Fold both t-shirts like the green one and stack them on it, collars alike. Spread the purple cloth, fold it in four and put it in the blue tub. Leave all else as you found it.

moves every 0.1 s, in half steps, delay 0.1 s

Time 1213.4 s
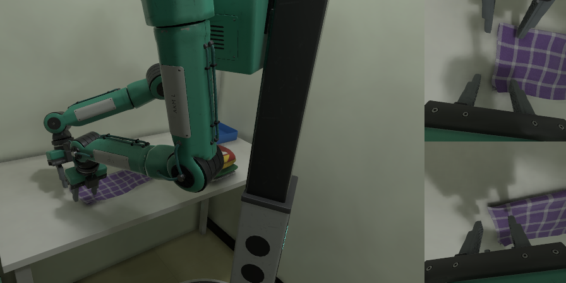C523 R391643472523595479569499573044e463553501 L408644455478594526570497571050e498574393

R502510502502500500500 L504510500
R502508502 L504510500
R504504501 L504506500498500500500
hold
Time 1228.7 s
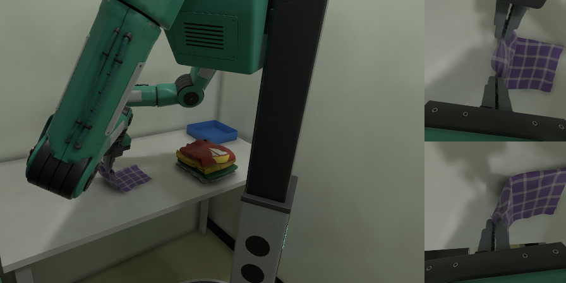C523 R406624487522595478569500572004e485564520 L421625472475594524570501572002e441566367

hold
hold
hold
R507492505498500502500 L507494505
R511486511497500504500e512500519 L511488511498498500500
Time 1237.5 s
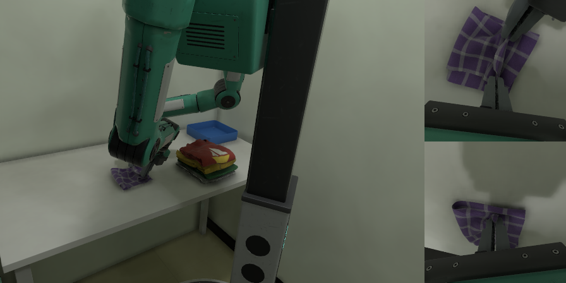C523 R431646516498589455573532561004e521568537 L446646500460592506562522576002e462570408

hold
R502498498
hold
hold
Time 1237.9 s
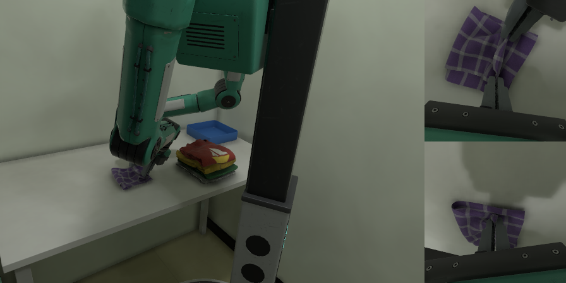C523 R431645516498589455573532561004e522568537 L446647501460592506562522576002e462570408

hold
R504496501500504502500 L502498500500502500500
R511492505500508502505 L504498500502506500510
R517494508500510500500 L508498501502506500507
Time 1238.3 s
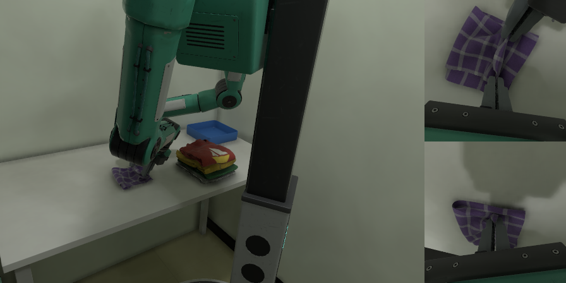C523 R431645517496589455574533559004e522568537 L446646501460592507563521575002e462570408

R519496510500510500500 L510500503500506500500e491496505
R513496506 L509498505e473488511
R506498499500502500500 Le457484513
Le449482514
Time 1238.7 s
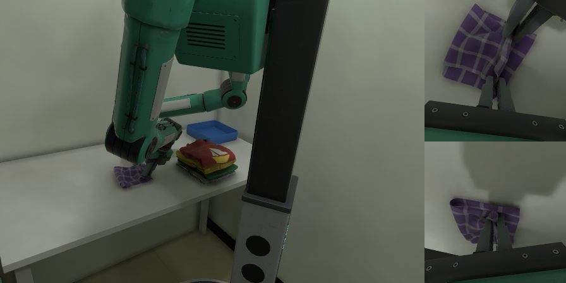C523 R435644519494589456577533555008e527568538 L448646502461591509565521573008e460569409

Le450480516
R508498501500502500515 L506498499500502500516
R519500510502504498500 L515498508502504500500
R522500511 L519498510e504494514
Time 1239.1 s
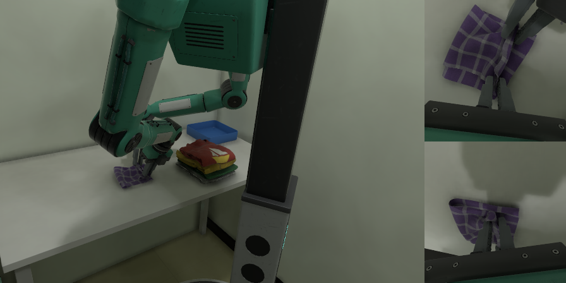C523 R435645519494589456578532554022e528568538 L448647502460591509566521572020e451566412

Le488488516
R504500500 Le474484515
R504500501504500498503 L502500500500502498504e476486515
R517498508507498491500 L513498508501504496500e492492515
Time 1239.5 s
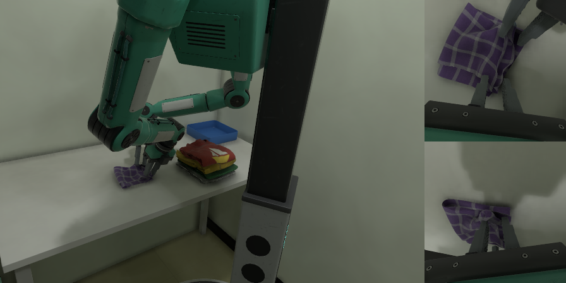C523 R438645521494590457578531554026e530567539 L450647504461592510567520572028e448563415

R528498515510496487500 L524496515503504496500e503498512
R532498516512494484500 L528496515507504493500
R528492515514494484500 L526492513509504491500
R517482510514494484500 L519484506509506489500
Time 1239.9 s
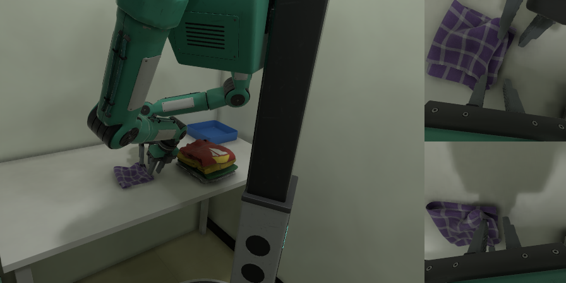C523 R444645524506594465579517559026e530566542 L455646507466593515570514570028e448563415

R509476507512494484500 L514476500509506489500
R502470504511494489500 L509472495509504491500
R500468502507496493500 L507470491507502495500
R500468500506496497500 L506470487504502498500
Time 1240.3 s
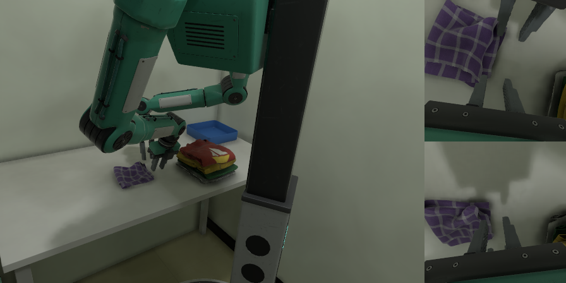C523 R445639526515595473578506563026e528565544 L457641507473594522573505569028e445564410

R498470500506496499503 L506470485503502496500
R494472499508496501500 L502472484
R490472497508498503500 L500474480e480494482
R490474497509498505500 L497476478502500500500
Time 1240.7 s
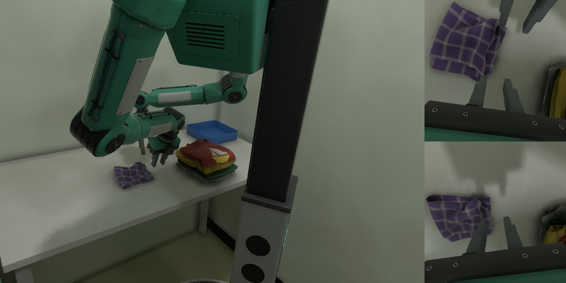C523 R444634526515596478576503565029e527564545 L458635504475594524573503568028e442564406

R490480497507496505500 L498478480
R491484495506496503500 L498482482
R493488495 L498488486
R496494497502500502500 L499494492500502498500
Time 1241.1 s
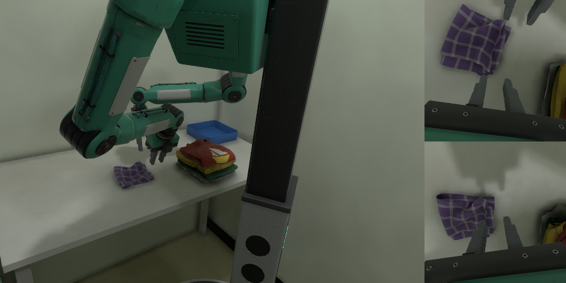C523 R441630526513598483575502567029e527564546 L457631500475594524573502568028e439563402

hold
L502498498500500500500
hold
R500496498500502500503 L501498492500498500503
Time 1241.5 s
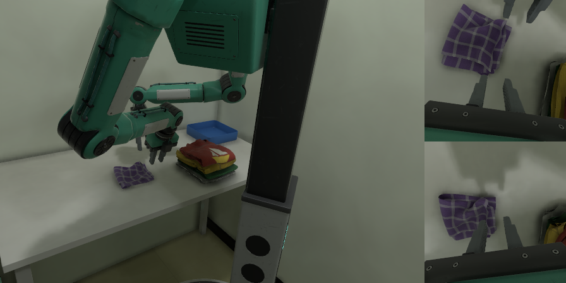C523 R441630526512598483575502567029e526564546 L457631500476594524574501567028e438563401

R496494499502506500500 L501494476500492500500
R492492497504510501500 L501490458500484498505
R485490494506516503500 L503488439500478498500
R483492492508520503504 L500488432502474498500e501510445
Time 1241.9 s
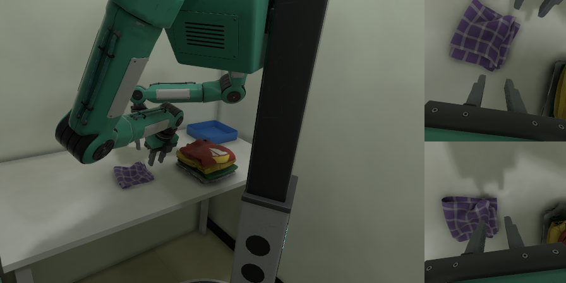C523 R439628526510598485579501561032e526564544 L457629492474594521566501575033e439565394

R481494490508524503500 L495490430502470498500e503508445
R478496489506526503503 L486492435500468500505e508508449
R476498489506528503500 L480496440500466500500e510506454
R476500487508530503504 L475500445500466502500e509504459
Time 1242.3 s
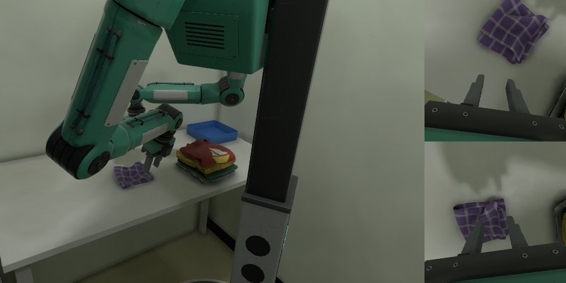C523 R434628524505599489590500544039e524567540 L455628478471594516547500588038e441567383

R476502485508530503500 L476502449500468502500
R478504483506530503504 L474500451500468502505
R478504483506530501500 L472500453500468502500
R476506483506532501503 L470500455500466502500
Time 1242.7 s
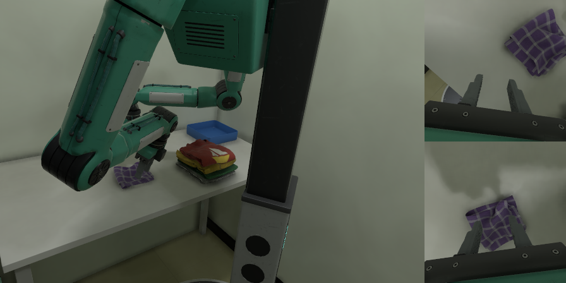C523 R429629521502600492597500525047e522569535 L450628469467594509527500596043e443567376

R476506483508530501500 L473500457500466500500e506500471
R478508483508530501500 L473500457500468500503e503500473
R478510483506528501500 L473502459500468500500e507500475
R480514484506528501505 L473504461500468500500e509502479
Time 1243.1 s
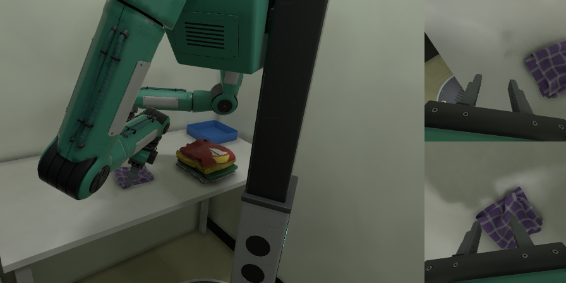C523 R424631517500600497600500502050e518571527 L443628460466594501502500600046e445568369

R482516484506528499500 L473506461500468502500e510500481
R482520484506526499500 L474506465500468502503
R482520486506524499500 L476506469500470500500
R486520488504522500500 L478506472500474500500
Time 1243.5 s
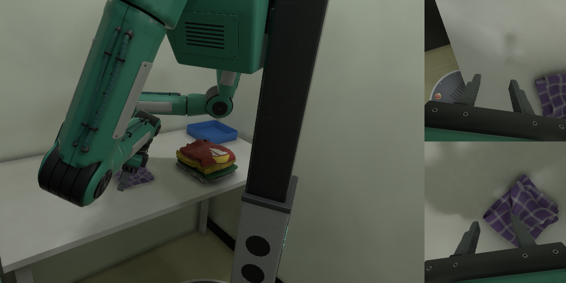C523 R419636514501600502598499480055e512573519 L437630451467594492476500597049e448568364

R491516491504516500500 L483504478500480500500
R493510493502510500500 L490502485500486500500
hold
R500500500500502502500
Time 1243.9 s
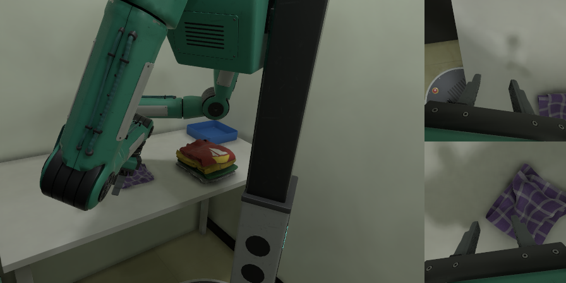C523 R417638512502600503596499472055e510573516 L434631448468594488465500594049e449568362

R502498500
hold
hold
R502504498500500498500
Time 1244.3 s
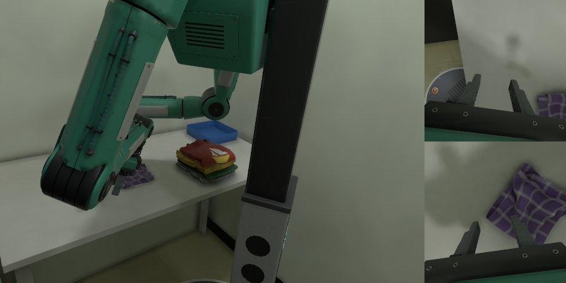C523 R417638513501600503596500471055e510573515 L434631448468594488465500594049e449568362

R500508498500500496500
R498512498497500494500
R498514498497500494500
R498516500497500494500
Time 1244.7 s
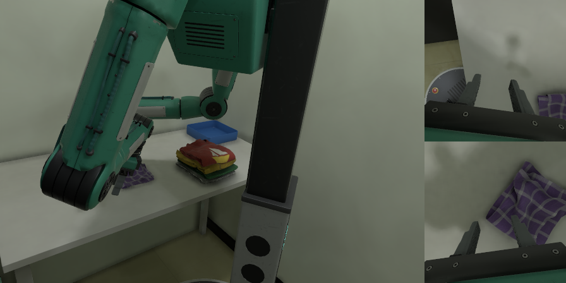C523 R417640512504600502596496471055e508573515 L434631448468594488465500594049e449568362

R498516500497500494500
R498512498497500494500 L502500498
R498510498498500496500
hold
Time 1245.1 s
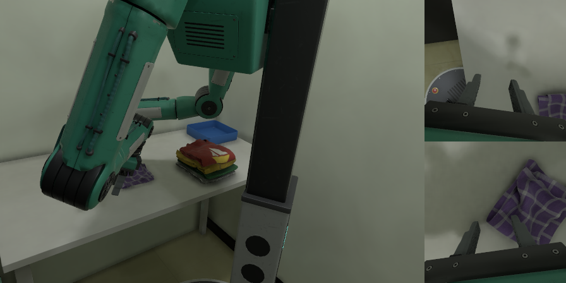C523 R416644512509600500595492471055e504572514 L434631448468594488465500594049e449568362

hold
R502498500500500500500 L502498500
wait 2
R502504498500500502500
R502510498499500506500
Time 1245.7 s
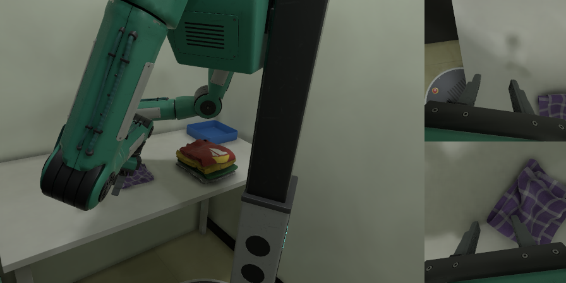C523 R416645512509600499595491471055e503572514 L434631448468594488465500594049e449568362

R504514500499500508500
R504514500499500508500
R502510500
R500506500
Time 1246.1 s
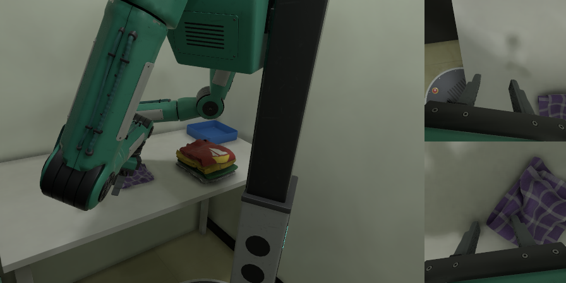C523 R416647512504600499596496471055e505572514 L434631448468594488465500594049e449568362

R500504500
R502504500
R502504500
R502504498
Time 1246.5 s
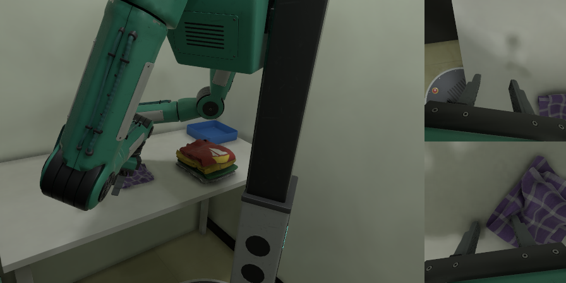C523 R416649512504600499596496471055e505572514 L434631448468594488465500594049e449568362

R502506498
R502506500500500500496
R506506497
R508506497500500498492
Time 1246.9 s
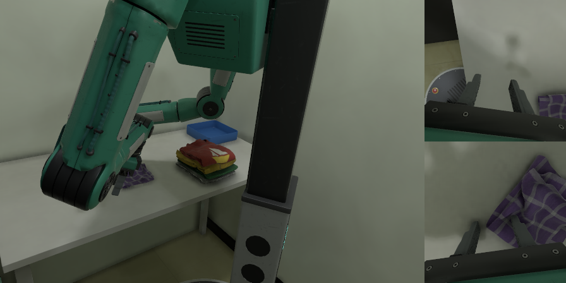C523 R416650512503600499596497471053e505572514 L434631448468594488465500594049e449568362

R512504497
R514504496500500498494
R514504496
R512506497500500500494 L502498500
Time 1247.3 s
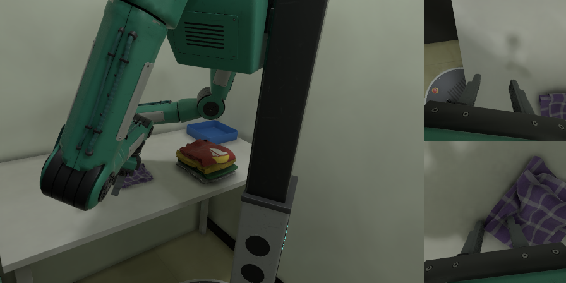C523 R416650512503600499596497471040e506572513 L434631448468594488465500594049e449568362

R512506497
R510504497500500500494
R512504497
R510506499500500500495
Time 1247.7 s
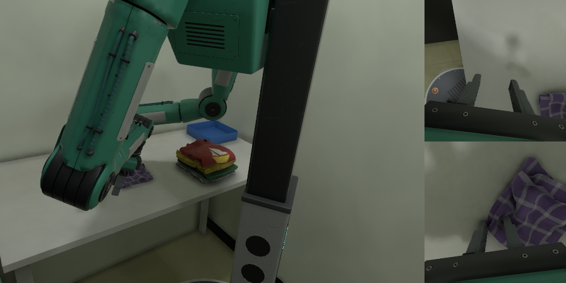C523 R418650511503600499596497471028e508573513 L434631448468594488465500594049e449568362

R510506499
R510504499500500500494
R512504499
R510506499500500500494
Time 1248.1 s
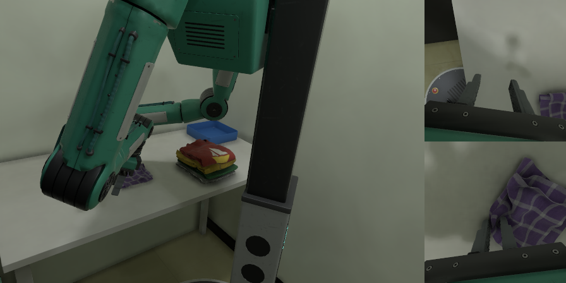C523 R419650511503600499596496471017e509573513 L434631448468594488465500594049e449568362

R510506499
R510504499500500500494
R514504496500500500494
R516504496
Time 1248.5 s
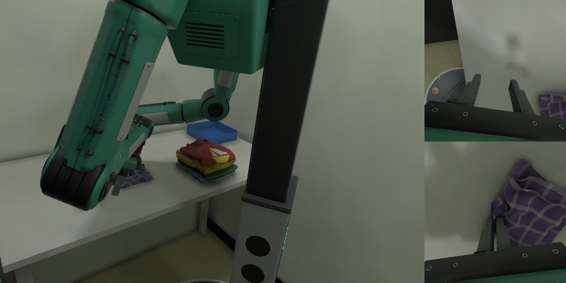C523 R420649511503600499596497471004e510573513 L434631448468594488465500594049e449568362

hold
R508506499
hold
hold
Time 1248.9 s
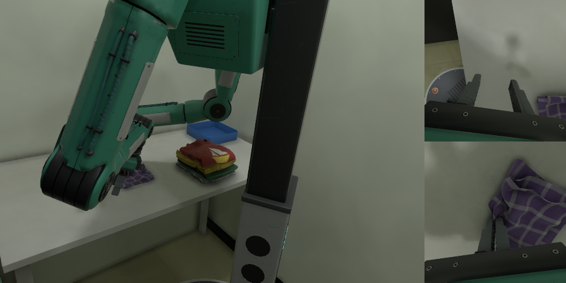C523 R421650510503600499596497471004e511573513 L434631448468594488465500594049e449568362

hold
R504494500
R508490499
R510482499502500502500
R510472499502500504500
R510464497502500504500
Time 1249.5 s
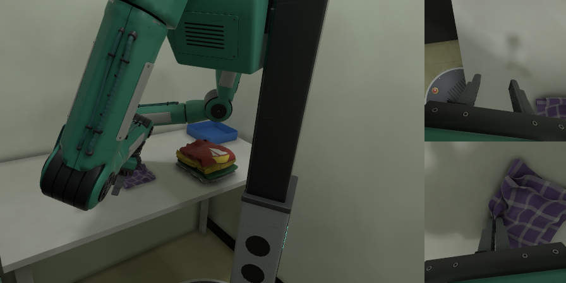C523 R423647510502600500596498471004e514574513 L434631448468594488465500594049e449568362

R512464497502500504500
R512464497503500506500
R512464497
R514464496502500504500
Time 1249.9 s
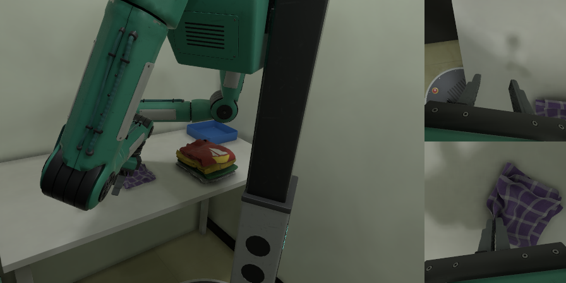C523 R424640509499600501596501471004e518574513 L434631448468594488465500594049e449568362

R514464496503500506500
R515466494503500506500
R515464494503500506500e521500507
R515468494503500506500
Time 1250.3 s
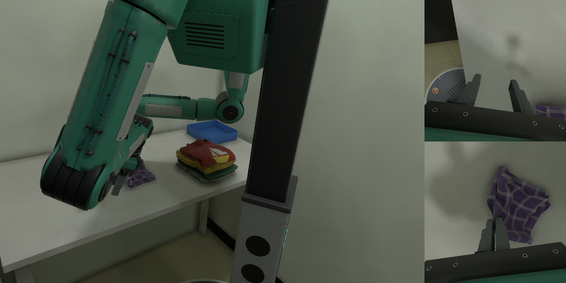C523 R427632509495600503596505471004e523575513 L434631448468594488465500594049e449568362

R514470496
R512476497502500504500
R510484497
R508492497
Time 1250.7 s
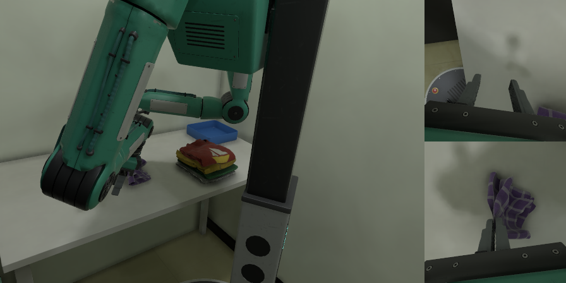C523 R430626508492600504595509471004e528575514 L434631448468594488465500594049e449568362

hold
hold
R500498500
hold
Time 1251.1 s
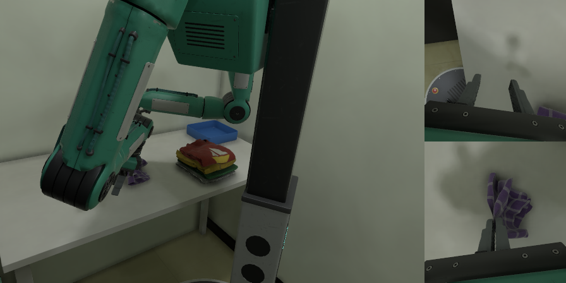C523 R431625508492600505595509471004e529575514 L434631448468594488465500594049e449568362

R502498500
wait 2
R502488500500498504500
R502478502503498506500
R502466502505500505500
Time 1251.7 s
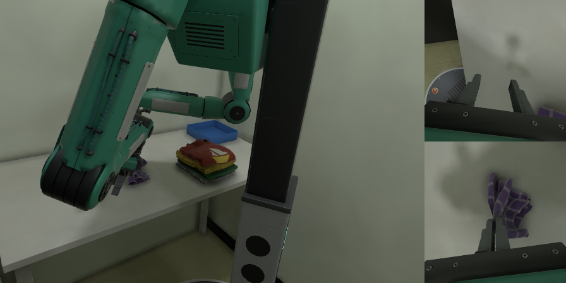C523 R431624508490599505595511472004e530574514 L434631448468594488465500594049e449568362

R502458502505500507500
R500454504505500509500
R503454506505500507500e506496513
R503454510505500505500
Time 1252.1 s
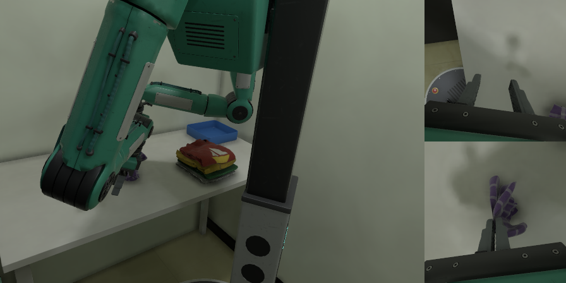C523 R431616509485599508595517472004e531574515 L434631448468594488465500594049e449568362

R500454514505498505500
R498456520505498505500
R497456527505498505500
R494458533504498503500
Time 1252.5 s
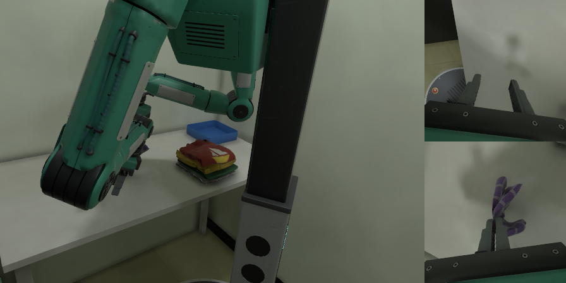C523 R431607512481597511594521474004e532573518 L434631448468594488465500594049e449568362

R495464539504498503500
R495470541504498501500
R497476539504498500500
R499482540504498500500e492492531
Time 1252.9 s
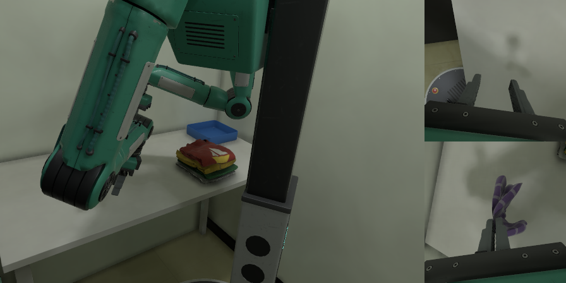C523 R429598521479597514594524476004e530572524 L434631448468594488465500594049e449568362

R501486542504498500500e494492533
R502486546504498498500e494492531
R502488546e495490529
R504492546504498498500
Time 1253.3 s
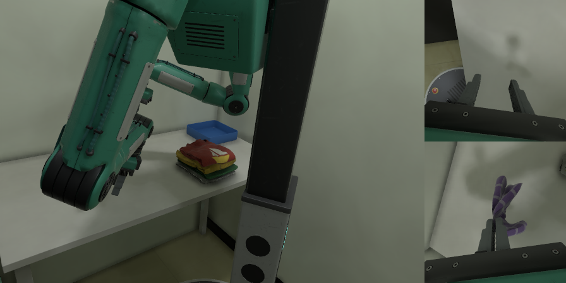C523 R429596529479596516595524478004e529571529 L434631448468594488465500594049e449568362

R505494542503498496500
R504494536
R503496526502500498500
R504498514
